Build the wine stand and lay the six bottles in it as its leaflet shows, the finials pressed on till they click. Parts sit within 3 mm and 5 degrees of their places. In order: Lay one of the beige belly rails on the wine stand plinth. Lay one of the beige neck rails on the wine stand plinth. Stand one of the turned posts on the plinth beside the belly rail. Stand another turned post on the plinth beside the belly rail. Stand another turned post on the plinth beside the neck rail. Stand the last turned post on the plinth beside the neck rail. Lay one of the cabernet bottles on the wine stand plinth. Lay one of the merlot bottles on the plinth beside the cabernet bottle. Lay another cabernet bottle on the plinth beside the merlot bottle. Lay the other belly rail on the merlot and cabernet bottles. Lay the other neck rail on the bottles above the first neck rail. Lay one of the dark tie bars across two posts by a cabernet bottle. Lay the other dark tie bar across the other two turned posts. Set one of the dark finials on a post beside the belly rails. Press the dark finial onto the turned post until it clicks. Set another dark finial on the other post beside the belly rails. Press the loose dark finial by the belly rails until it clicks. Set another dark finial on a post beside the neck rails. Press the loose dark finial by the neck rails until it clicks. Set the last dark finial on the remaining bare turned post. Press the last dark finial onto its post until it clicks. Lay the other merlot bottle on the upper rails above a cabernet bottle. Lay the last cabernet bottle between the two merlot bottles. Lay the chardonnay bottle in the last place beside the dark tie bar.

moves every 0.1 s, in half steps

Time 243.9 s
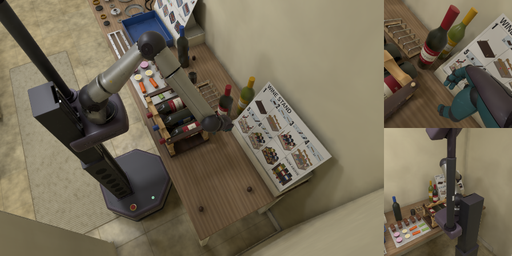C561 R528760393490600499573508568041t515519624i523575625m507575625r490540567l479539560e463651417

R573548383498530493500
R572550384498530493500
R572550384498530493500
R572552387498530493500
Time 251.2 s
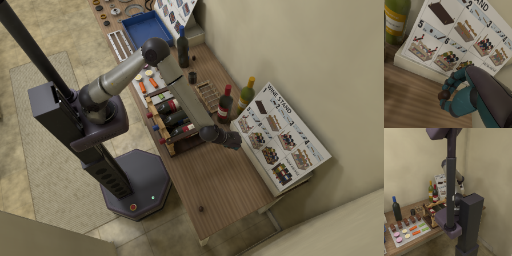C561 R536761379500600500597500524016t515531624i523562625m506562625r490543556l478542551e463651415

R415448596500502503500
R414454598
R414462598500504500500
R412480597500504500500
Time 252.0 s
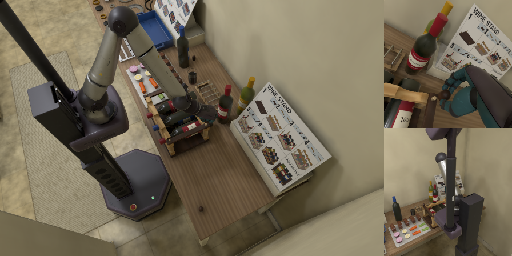C561 R512755407500600500598500520016t515531624i523562625m506562625r490543556l478542551e440634428

Rt501509497i499493498m501498499
hold
R497500498m500498499
hold
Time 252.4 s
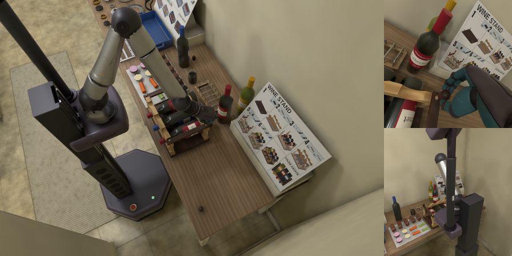C561 R511757407500600500598500520017t514530624i523562625m507562625r490543556l478542551e442635429

hold
R498508499503500500500
R500516500504500498500
R498522499
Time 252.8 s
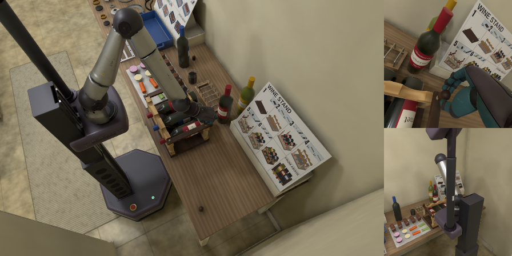C561 R511759407500600501598499520017t514530624i523562625m506562625r490543556l478542551e443636429

R498522499
R498518499
R498514499
R498510499
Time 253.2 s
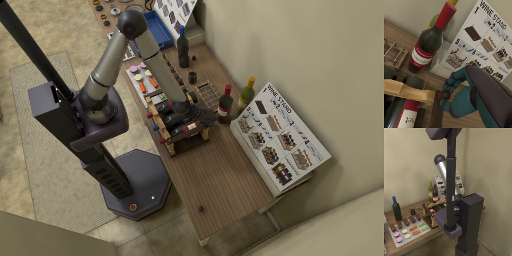C561 R511762407501600501598499520017t514530624i523562625m506562625r490543556l478542551e446639430

hold
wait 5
R500500497
hold
hold
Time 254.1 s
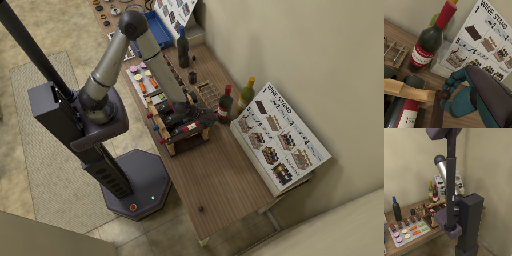C561 R512763407501600501598499520017t514530624i523562625m506562625r490543556l478542551e447639430

hold
Rt502507499i499494499
R498500499t501502500i500498500m500499500
Rt500499500i500501500m500501500
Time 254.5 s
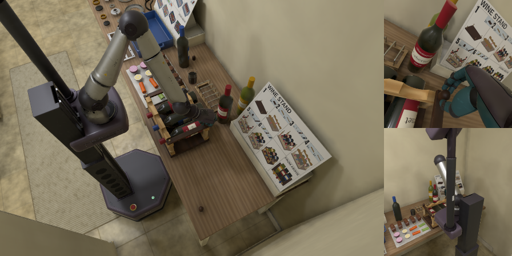C561 R512763407501600501598499520018t515529624i524563626m506562625r490543556l478542551e447639430

Rt500497500i500503500m500504500
R498500499t500495500i500505500m500506500
R498496499i500506499m500506500r500500503l501498502
R497478498r500499504l501497503
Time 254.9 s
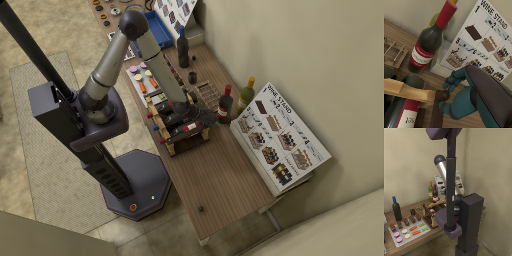C561 R512763407501600501598499520029t515524624i524569625m506569625r490542558l479540552e447640430

R494460495i500502500r500498507l500498505
R481458486499500502500r500499504
R466470478m500500501r500500503l500500502e469472488
R470488480r500500502l501500502
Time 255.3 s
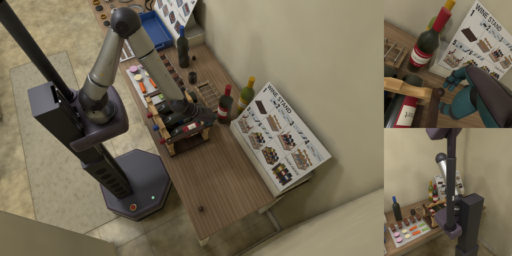C561 R508757405500600501598500520031t514524624i524570626m506570625r490541563l478539557e442635428

R481502489499500502500r500500502
R494512495r500500502l500500502
R497518498
R497518498r500499501l500500501
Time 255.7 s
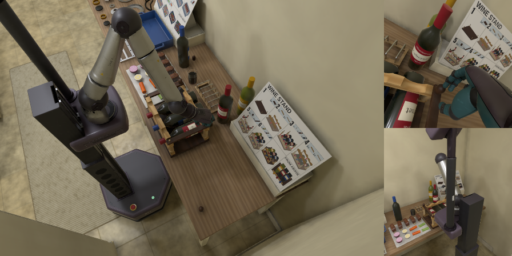C561 R507758404500600501598500520031t514524624i524569625m506570626r490541565l478539559e442635428

R495518496
R494518498
R494518498
hold
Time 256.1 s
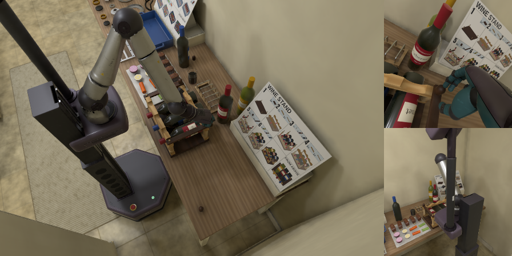C561 R508759405501600501598499520031t514524624i524570625m506570626r490540566l478539559e443636429

R494512498
R494504498
R494496498
R494486498
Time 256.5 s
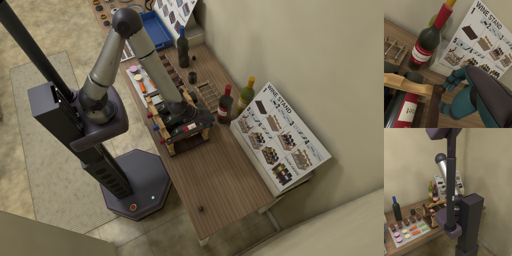C561 R507759404500600501598500520031t514524624i524570626m506570626r490540566l478539559e443636428

R495480496
R497480498
hold
hold
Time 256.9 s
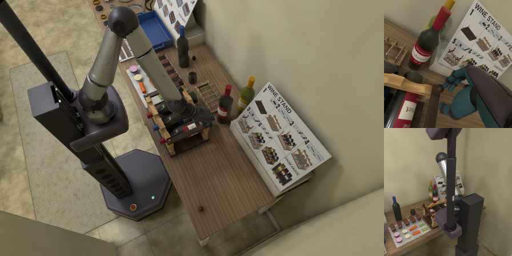C561 R507756404499600500598500520031t514524624i524570626m506570626r490540566l478539559e440633427

hold
hold
hold
R497482490t501494500i500505500m500506500
R496466478500498500500
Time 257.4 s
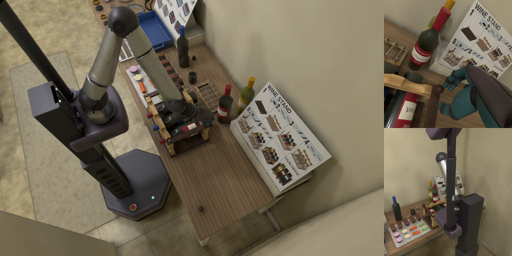C561 R507756404499600500598501520034t515523624i524571626m506571626r490540566l478539559e440633427

R495466442502494501500t500496500i500504500
R493480404500490503500
R494504376500488503500
R493522364500488503500
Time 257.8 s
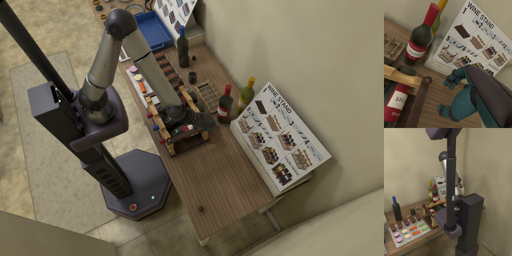C561 R506752392499600500597501524042t515519624i524575626m506576626r490540566l478539559e441632420

R492536361500488503500
R494544362500490503500
R494548362499490502500
R494550362500492500500
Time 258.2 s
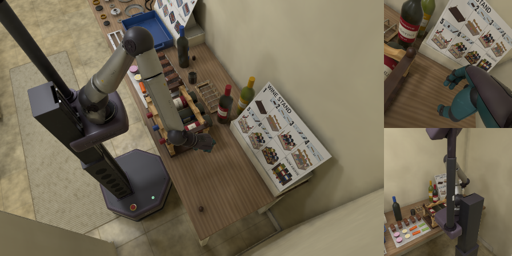C561 R506759369497600500595503530042t515519624i524575626m506576626r490540566l478539559e454641408

R495552365500492500500
R493554366500492500500
R495556368498492499500
R494558369500492497500
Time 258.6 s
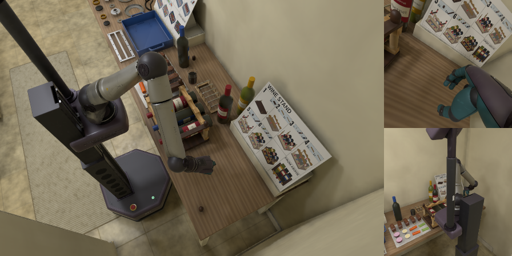C561 R505767347496600500594503535042t515519624i524575626m506576626r490540566l478539559e464653393

R494560369500494497500
R493562371501494496500
R492566375
R493568384501496496500
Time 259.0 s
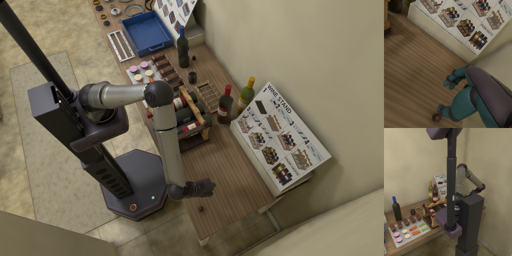C561 R505778325498600500592502539042t515519624i524575626m506576626r490540566l478539559e468667375

R493564408500496497500
R494554436
R496536468498498496500
hold
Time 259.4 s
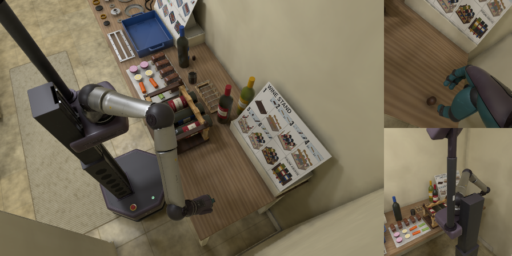C561 R505788312499600501591501540042t515519624i524575626m506576626r490540566l478539559e468679364

hold
hold
R496498499500500500500
hold
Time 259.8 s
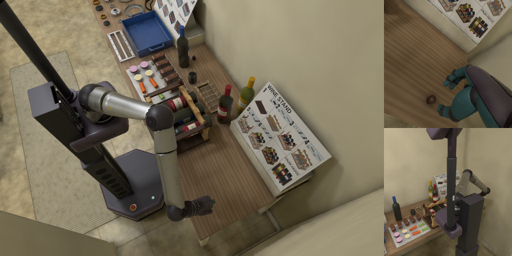C561 R505788312500600500591500540042t515519624i524575626m506576626r490540566l478539559e468680363

R497498500
R499510502
R498528503
R496554505
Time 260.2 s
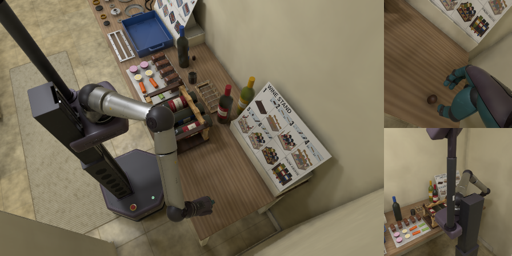C561 R505791312500600500591500541042t515519624i524575626m506576626r490540566l478539559e468681363

R496576505
R498580503
R498568503
R499546502
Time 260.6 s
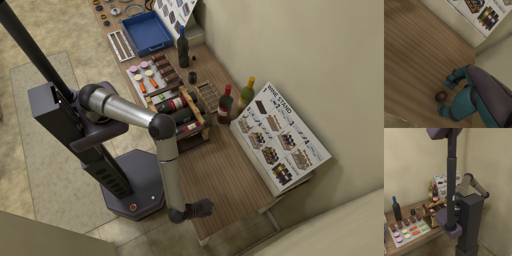C561 R504803313500600501591500541042t515519624i524575626m506576626r490540566l478539559e469690360

hold
hold
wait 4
R498498503
hold
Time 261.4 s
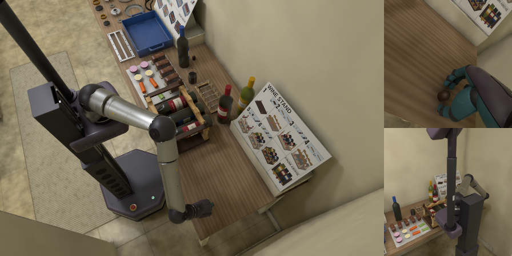C561 R505806313500600500591500540042t515519624i524575626m506576626r490540566l478539559e469692359

hold
hold
Rt500507500i500494500m500494500
hold
Rt500506500i500494500m500494500
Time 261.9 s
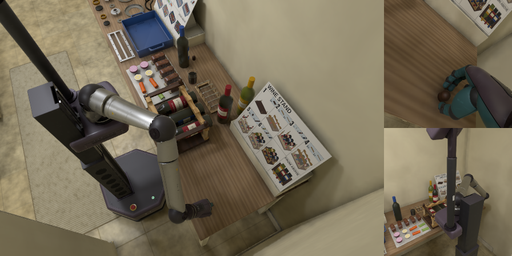C561 R505805313500600500591500540030t515524625i524570626m506570626r490540566l478539559e469692359

Rt500505500i500494500m500494500
Rt500504500i500494500m500494500
Rt500504500i500494500m500494500
Rt500505500i500494500m500494500
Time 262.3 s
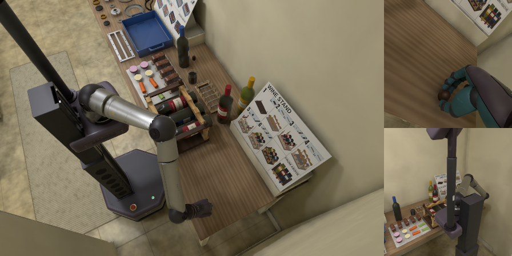C561 R505805313500600500591500540020t515529625i524563626m506563626r490540566l478539559e469692359

Rt500500499i500499500m500494500
Rt500504499i499497499m500498499
Rt501510497i499495498m500497497r500500498l500501499
Rt501513497m500497497r500500497l501500497
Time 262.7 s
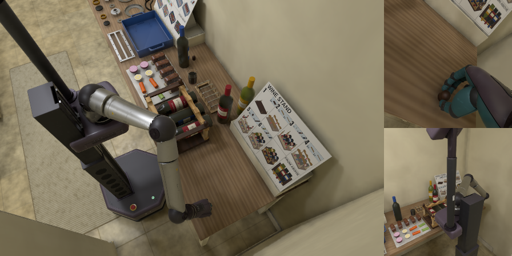C561 R505806313500600500591500540018t515529624i524561626m506562625r490540565l478539558e469692359

Rm500496498r500500497l501501497
Ri499494498m500495498r500500497
Rr500500497l501501498
Rr500500497l500500498
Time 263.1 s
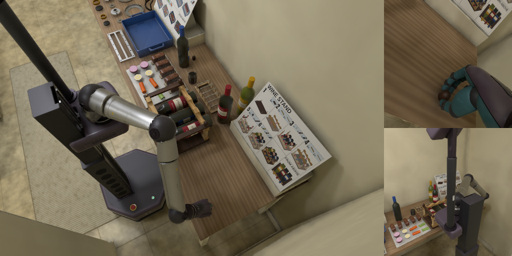C561 R505806313500600500591500540017t515530624i524562625m507562625r490540561l479540555e469692359

Rr500500497l500500498
Rt501512497m499494498r500501497l500500498
Rl500501498
Rl500501498
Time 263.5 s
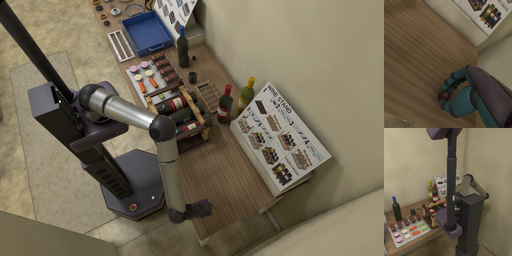C561 R505806313500600500591500540017t515530624i524562625m506562625r490541558l479541552e469692359

R497488500t502513496i499493498r499501499
R497474500l500501499
R496456502r500501499
R495442506m500494498r500501499
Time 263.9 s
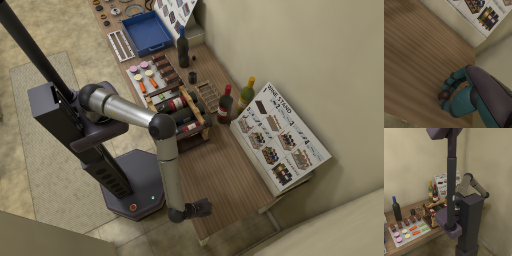C561 R504801313500600500591500540016t515530624i524562625m506562625r490542557l478542551e469690360

R491424519r500501499
R483410540t501513496
R475402561t501514496i498492497m500493497
R468400578500498500500
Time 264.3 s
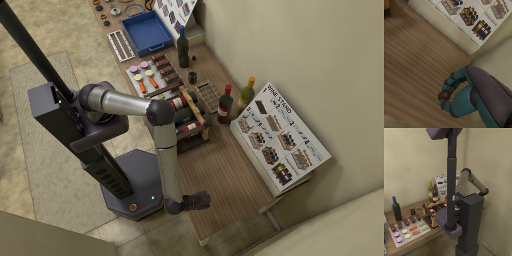C561 R502787319500600500592500540016t515530624i524562625m506562625r490542556l478542551e469677366

R462404589
R456410594
R451418601500498503500
R447424603
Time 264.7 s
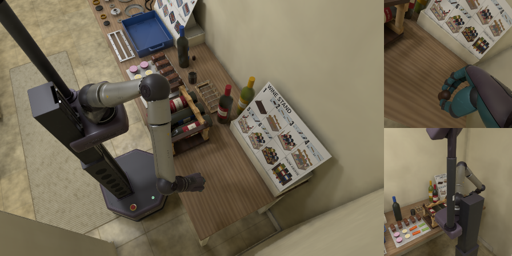C561 R495772335500600499591500541016t515530624i524562625m506562625r490542556l478542551e466660379

R445428606502496501500
R441434608
R438438608
R437440610503498502500
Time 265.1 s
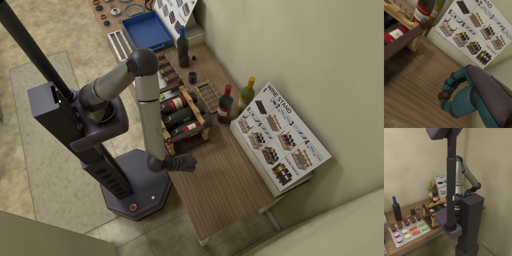C561 R486761352500600500591500542016t515530624i524562625m506562625r490542556l478542551e457645392

R437444610503498502500
R437446610
R436456612502496501500
R434466611500498500500
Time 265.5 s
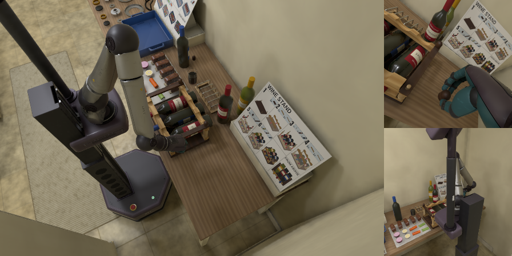C561 R476753371499600501590500544016t515530624i524562625m506562625r490542556l478542551e443631403

R436484602
R444504583498498499500
R460522558
R476536532
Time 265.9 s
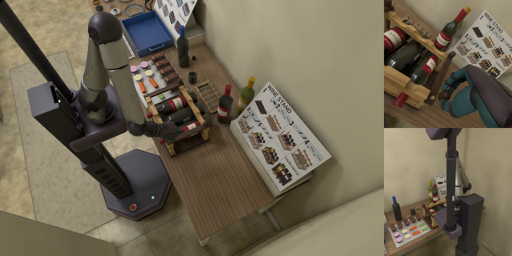C561 R468754384500600500590500544016t515530624i524562625m506562625r490542556l478542551e432625408

R491536513
hold
hold
R498502499
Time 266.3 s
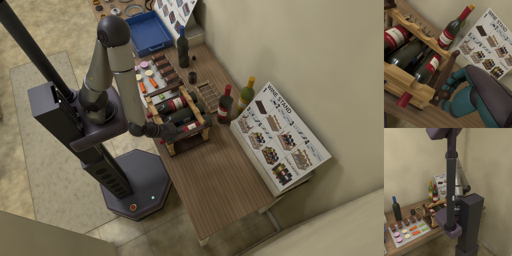C561 R467757385500600500590500544016t515530624i524562625m506562625r490542556l478542551e437628408

hold
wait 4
R500500497
hold
hold
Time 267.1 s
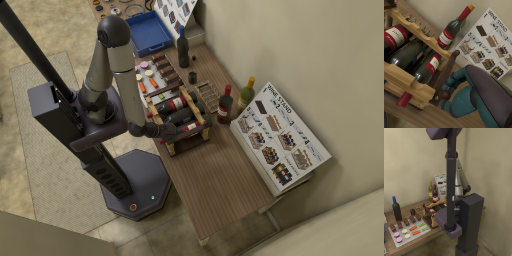C561 R467758385500600500590500544016t515530624i524562625m506562625r490542556l478542551e437628408

hold
R497508500e519512504
R497518500503500500500e532520501
R496522502e537524497
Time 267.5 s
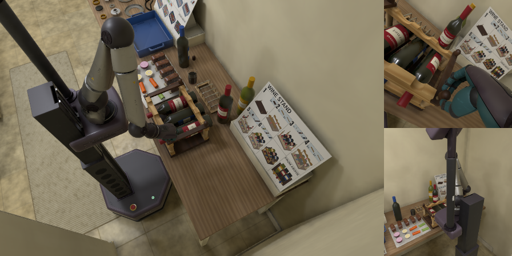C561 R467759385500600500590500544016t515530624i524562625m506562625r490542556l478542551e439629409

R497522500
R497518500
R498516499
hold
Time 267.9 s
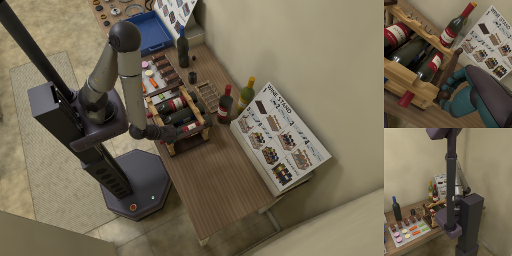C561 R467763385500600501590500544016t515530624i524562625m506562625r490542556l478542551e444632408

hold
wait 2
R497502500t501507498i499496499m500497499
Rt500499500i500499500m500499500
Rt500498500i500502500m500502500
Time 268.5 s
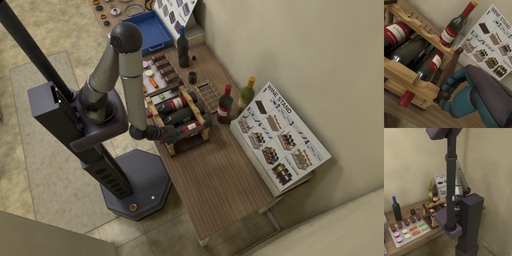C561 R467763385500600501590500544018t515529624i524562625m506562626r490542556l478542551e445633408

R498500499t500496500i500504500m500504500
R498500499t500495500i500507500m500508500r500499502l500499501
R498498499i500506500r500497503l500500503
R498490499t500498500r500499506l500499503
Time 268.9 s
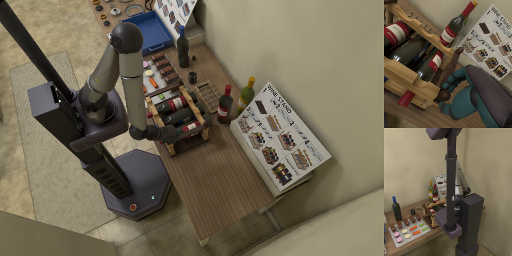C561 R467763385500600501590500544030t514524624i524569625m506569626r490541558l478541552e446633407

R497478498m500501500r500499504l501498506
R490468490r500500503
R483462483r500500502
R479470477r500500502l500500502
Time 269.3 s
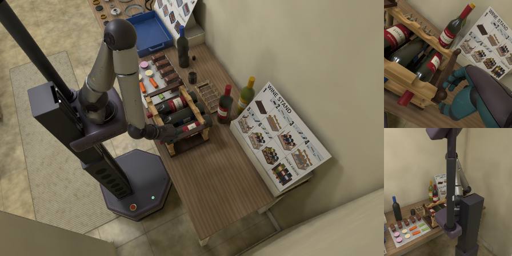C561 R466759384500600501590500545032t514523624i524570625m506570626r490540563l479539558e440630408

R478480476499500502500r500500502
R485496484r500500502
R491506489r500500502
R496514495
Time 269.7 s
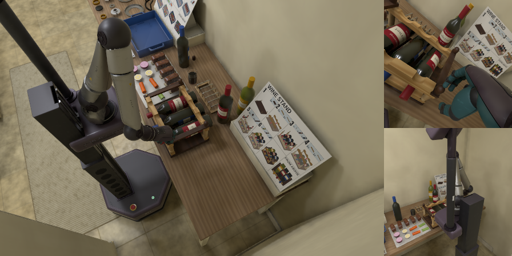C561 R463757381500600500590500545032t514523624i524570625m506570626r490540565l478539559e438628406

R498518499
R498518499
R497520500
R497520498
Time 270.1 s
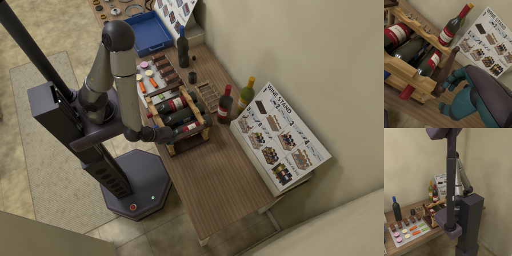C561 R463759381501600501590499544031t514523624i524569625m506570626r490540566l478539559e441630405

hold
hold
R496516499i500503502
R496508499
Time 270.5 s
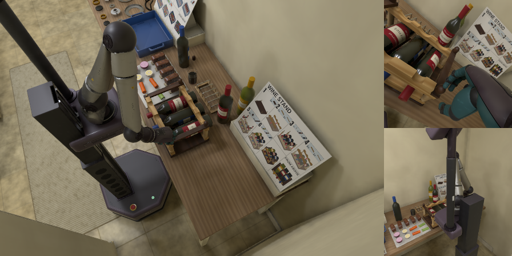C561 R464759381501600502590498544031t514523624i523568624m506570626r490540566l478539559e442630405

R496498499
R497490498i501503502
R497484498i501503501
R498484499497500500500i500501500
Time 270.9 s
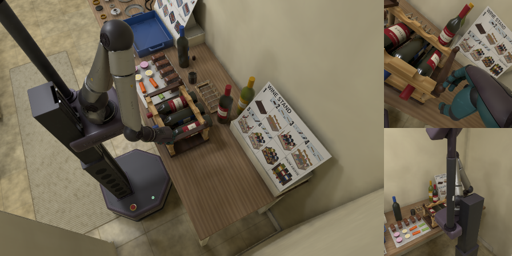C561 R463758381500600501590500545033t514523624i524572626m506570626r490540566l478539559e439629406

Ri500499499
Ri500498499
hold
hold
R498486499
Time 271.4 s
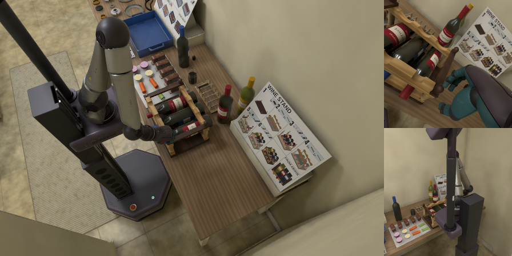C561 R463756381500600500590500545032t514523624i524570625m506570626r490540566l478539559e437627406

R498472499
R497462500
R497460500
R498472499
